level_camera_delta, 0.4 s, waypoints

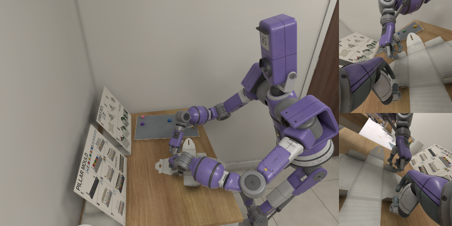R 17 924 1000, -4 100 -9, -42 -10 -90, 6, tips 18 33 104, 17 65 108, 6 44 74, -10 41 66. L 16 924 871, -3 100 8, 40 8 -91, 7, tips 17 -33 104, 18 -65 107, 6 -44 74, -10 -40 66. Base. Camera 948, -2 54 84, 100 3 0

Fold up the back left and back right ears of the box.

R497504487496530503503t500497502i500500500m500500500r500500500 L497506513504469503503t500502502i500500500m500500500r500500499 B500500500
